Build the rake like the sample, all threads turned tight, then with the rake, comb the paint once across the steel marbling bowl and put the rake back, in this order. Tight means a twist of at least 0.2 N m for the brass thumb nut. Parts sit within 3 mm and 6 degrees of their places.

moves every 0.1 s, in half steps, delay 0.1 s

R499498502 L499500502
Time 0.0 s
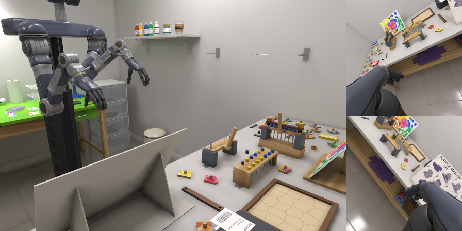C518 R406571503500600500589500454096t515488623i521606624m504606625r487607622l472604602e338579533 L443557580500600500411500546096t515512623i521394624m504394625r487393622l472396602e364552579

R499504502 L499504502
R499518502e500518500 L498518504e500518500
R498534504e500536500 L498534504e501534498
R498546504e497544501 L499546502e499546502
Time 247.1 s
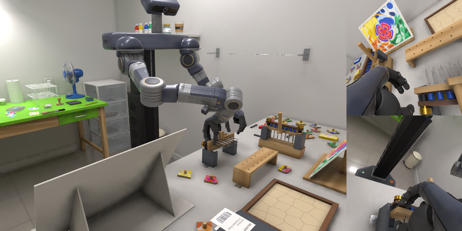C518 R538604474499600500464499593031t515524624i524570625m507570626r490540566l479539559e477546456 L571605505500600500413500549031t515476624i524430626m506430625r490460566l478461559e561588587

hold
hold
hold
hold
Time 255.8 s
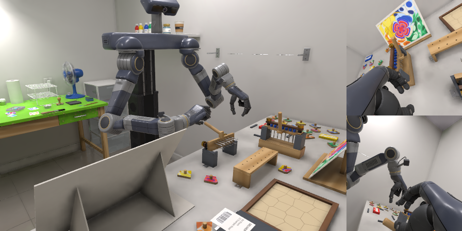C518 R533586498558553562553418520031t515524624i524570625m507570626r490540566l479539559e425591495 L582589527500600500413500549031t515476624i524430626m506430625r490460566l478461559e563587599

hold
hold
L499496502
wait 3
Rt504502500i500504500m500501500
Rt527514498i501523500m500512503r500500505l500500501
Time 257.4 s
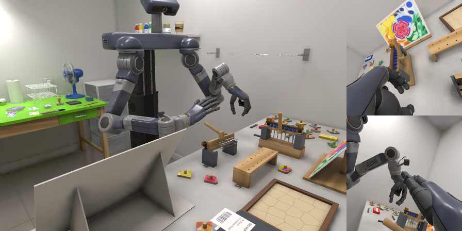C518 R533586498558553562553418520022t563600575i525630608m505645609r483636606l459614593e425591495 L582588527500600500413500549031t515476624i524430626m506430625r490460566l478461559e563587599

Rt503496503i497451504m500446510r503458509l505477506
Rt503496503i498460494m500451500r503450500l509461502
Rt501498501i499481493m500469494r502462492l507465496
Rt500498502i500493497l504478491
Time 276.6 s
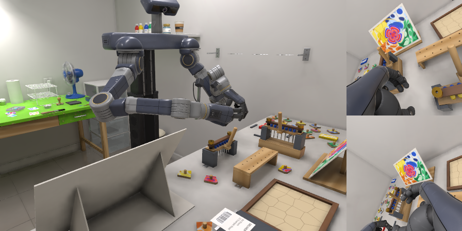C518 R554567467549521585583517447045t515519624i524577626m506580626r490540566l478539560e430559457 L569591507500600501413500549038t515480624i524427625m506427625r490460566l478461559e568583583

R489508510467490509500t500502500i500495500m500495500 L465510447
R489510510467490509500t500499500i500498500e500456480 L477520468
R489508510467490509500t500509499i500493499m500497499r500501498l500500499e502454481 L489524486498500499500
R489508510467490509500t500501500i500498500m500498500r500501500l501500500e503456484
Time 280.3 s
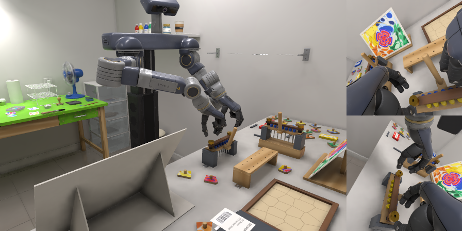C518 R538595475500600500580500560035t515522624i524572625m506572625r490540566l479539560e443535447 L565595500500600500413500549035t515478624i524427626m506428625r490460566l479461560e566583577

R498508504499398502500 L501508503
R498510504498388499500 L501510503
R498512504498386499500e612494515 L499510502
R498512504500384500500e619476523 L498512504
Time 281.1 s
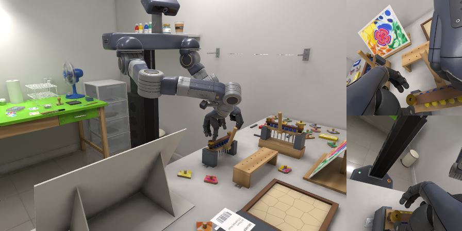C518 R538599476500600500464500593035t515522624i524572625m506572625r490540566l479539560e476537454 L565599500500600500413500549035t515478624i524427626m506428625r490460566l479461560e564585579

hold
hold
hold
hold
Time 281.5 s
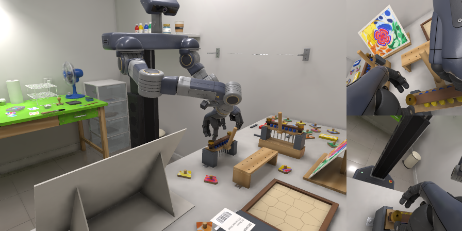C518 R538599475501600500464500593035t515522624i524572625m506572625r490540566l479539560e476537454 L565599500500600500413500549035t515478624i524427626m506428625r490460566l479461560e564585579

R500500500
hold
hold
R499500502m500499500 L499500502t500499500i500502500m500501500
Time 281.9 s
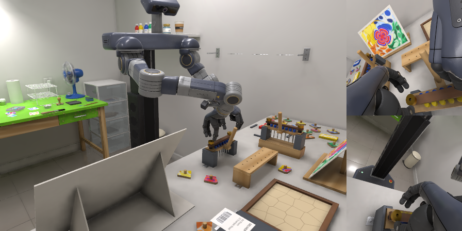C518 R538599475501600500464500593035t515522624i524572625m506572625r490540566l479539560e477537454 L565599500500600500413500549035t515478624i524427626m506428625r490460566l479461560e564585579

R499510502t500502500i500499500 L501510503
R497520501t500508499i500497500m500496499r500500498l500500498 L501522503
R497522501t500502500i500499500m500499500r500500499l500500499 L498524504m500501500
R497520501t500506499i500497499m500496499r500500498l500500498 L499518502
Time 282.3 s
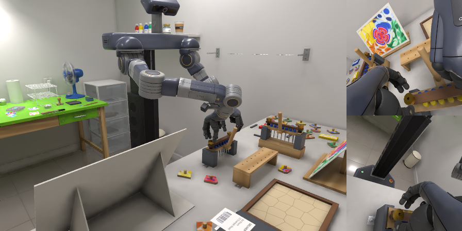C518 R538603475501600500464500593028t515526624i524570625m506569625r490540565l478539559e477539454 L565603500500600500413500549033t515477624i524429626m506429625r490460566l479461560e563586581

Rt500496501i500501501m500501501r500500501l501500501 L499510502
R499502502i500501501
Rt500495501
Rt500498500m500501500
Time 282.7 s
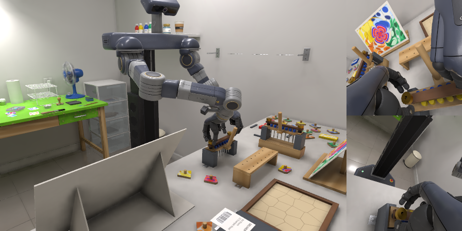C518 R538604475501600500464500593033t515522624i524571626m506570626r490540566l479539560e477540455 L565605500500600500413500549033t515477624i524429626m506429625r490460566l479461560e562587582

Rt500505500i500494500m500495500 Lt500496500i500506500m500505500
Ri500493500 Lt500495500
Ri500493500m500494500 Lt500495500i500507500m500505500
Ri500493500m500494500 Lt500495500i500507500m500505500
Rt500499500i500493500m500494500 Lt499500500i500507500m500505500
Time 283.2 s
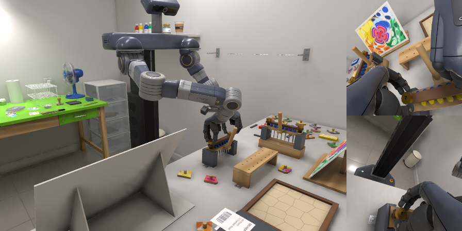C518 R538604475501600500464500593022t515526625i524563626m506564626r490540566l479539560e477540455 L565604500500600500413500549022t515473625i524437626m506435626r490460566l479461560e562587582

Rm500494500 Lt500501500i500502500m500506500
Rt500504499i499496499m500499499 Lt500497499i500504498m500501499
Rt501511498i499496498m500498498r500500499l500500499 Lt501491498i499506498m500502498r500500499l500500499
Rt502517496i499494497m500496497r500500497l500500497 Lt501485496i499509497m500504497r500500497l500500497
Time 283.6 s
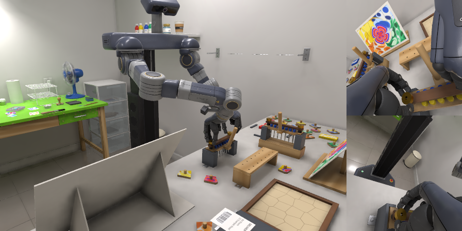C518 R538604475501600500464500593019t515526624i524560626m506561625r490540565l479539559e477540455 L565605500500600500413500549019t515472624i524438626m506438625r490460566l479461559e562587582

Rt502517495i499492497m500494497l501500497 Lt501483495i498510497m500506497
R497500501500508500500t502516496i498491497r500500497 L497498501500508500500t501484496m500506498r500500497l501500497
R497500501500548500500t501513497m500494498r500500497l501501497e459506484 L499498502500548500500t502485496r500500497l501499498e513498539
R499500502500592500500t502510498i498492498m499495499 L499500502500592500500l501499498
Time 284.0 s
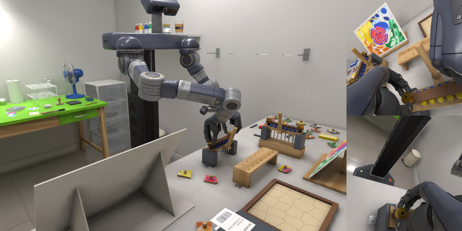C518 R538605475500600499488501599018t514528624i524561626m507561625r490540562l479539555e473540453 L565605500500600500428499569018t515471624i524438626m506438625r490460562l479460556e563587585

R499500502500612500500t502511498r500500497l500500498e393516474 L497500501500612500500t502490498i499508498m500503499r500500497l500500498e530486575
R499500502500616500500t503513497m499494498r500501497l500500498 L497500503500616500500t501488497i498509497m500504499l500500498
R500500500500610500500t503516496i499491497l500500498e398500489 L497500503500610500500t501486496i498510497r500499497l500500498
R498500499500604500500m500494497r500501497l500501498 L499500502499604502500t501485496m499506498l500499498
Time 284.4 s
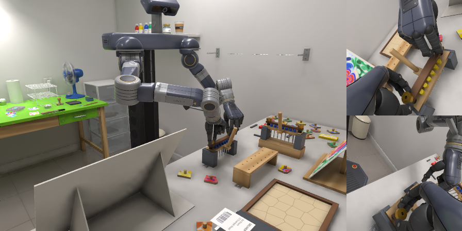C518 R538605475499600499566501576018t514528624i524560626m506560625r490541558l479540553e450542449 L565605500501600501502499600018t515471624i524438626m506438625r490459559l479460553e571581598

R497500501501590498500e442458491 L499500502499590502500r500499498l500499498
R497500501499572497500r500501498l500501499 L499500502499572502500r500499498
R497500501498564499500l500501499 L499500502499564502500m500505498l500499499
R497502501499562502500e495466496 L499500502500562500500
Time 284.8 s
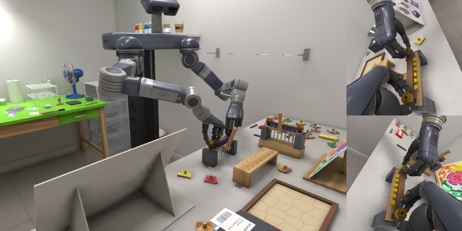C518 R539605475500600499593501536018t514528624i525560626m506561625r490542556l478541551e442532447 L565605500500600500549500587018t515471624i524438626m505439625r490458557l478459551e579573595

R497502503502562501500r499502499l500501499e495510502 L499500502500562500500r499499499
R496502505500562500500e486568511 L499500502500564500500
R497500503500564500500e487612525 L499500502498564499500
R497502501500572500500 L499500502498570499500
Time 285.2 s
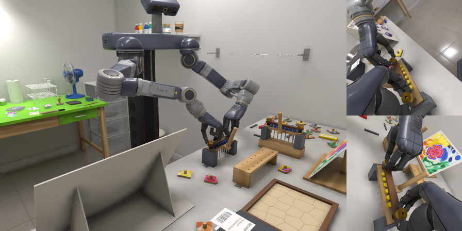C518 R538605475500600500600500490018t513528624i524560626m506561625r490543556l478542551e439544449 L565605500500600500584500555017t516471624i524438626m506439625r490458556l478458551e584567586

R497502501499588502500 L498500504500586500500
R499502502499602502500 L499502502501600498500
R499502502499612502500t505515496m500492497e595562532 L499502502501610498500e494442396
R497500503499606502500e604536527 L499500502500604500500
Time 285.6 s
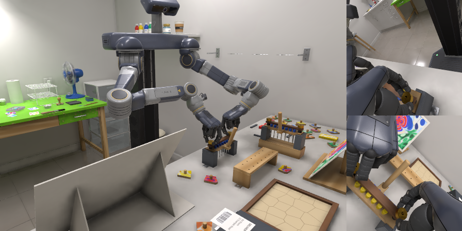C518 R538605475500600501568501427018t514528624i525560626m506561625r490543556l478542551e451559455 L565605500500600500599500486017t516471624i524438626m506439625r490458556l478458551e584557568

R497500503497564501500 L499500502500562500500
R498500504499522502500 L497500501500520500500
hold
R498500504499500502500
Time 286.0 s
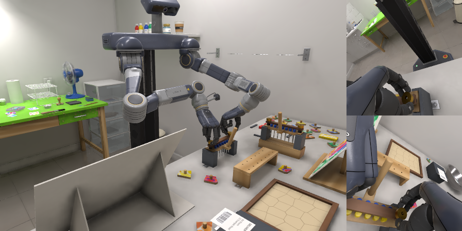C518 R538605475500600501544501410018t514528624i525560626m506561625r490543556l478542551e460561457 L565605500500600501591500459017t516471624i524438626m506439625r490458556l478458551e583553560

L499500502498500499500
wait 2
Rt503511497i498493498m500495498 Lt500490497i499508498m500503499
Rt501503499i499498499m500498499 Lt500497499i500502499m500501499
Rt500499500i500501500m500501500 Lt500501500i500499500m500499500
Rt500498500i500502500m500502500 Lt500502500i499498500m500498500
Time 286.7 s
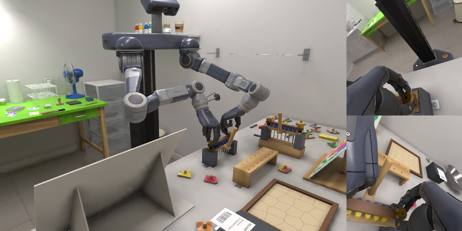C518 R538605475500600500545500410020t514527624i524561626m507562626r490543556l478542551e460561457 L565605500500600500591500459020t516472624i525437626m506438625r490458556l478458551e583553561

Rt500497500i500503500m500503500 Lt500503500i499497500m500496500
Rt500496500i500505500m500505500 Lt500504500i500495500m500495500r500500501
Rt501495500i500510499m500508500r500499502l500499501 Lt499505500i500492499m500493500r500502503l500500503
Rt501498500i500507499m500506500r500498506l501498505 Lt499502500i500494499r500502506l501502505
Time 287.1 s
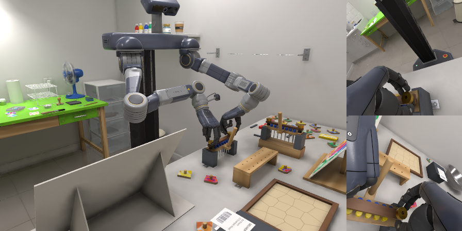C518 R538605475500600500545500410030t514523624i524567626m507568626r490543556l478542551e460561458 L565605500500600500591500459029t516476624i524432626m506433625r490458557l478458552e583553561

Rr500498504l501497505 Lr500501504l501503504
Ri499500500r500498507l501499506 Ll501502504
Li500501500r500500502l500501504
Rr500500505 Li500501500l500500503
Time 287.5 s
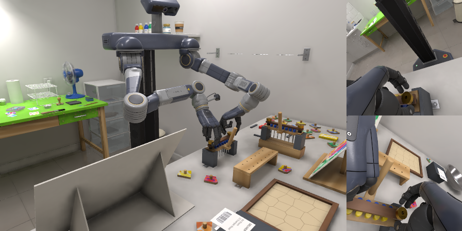C518 R538605475500600500544500410034t515522624i524571625m507571626r490540564l479539557e460561457 L565605500500600500591500459033t515477624i524429625m506430625r490460562l479461557e583553561

Rr500500502l500500502 Lr500500502
Lr500500502
Lr500500502
R499500502500490500500 L497500503500490500500r500500502
R499500502500448500500e450476480 L497500503500448500500
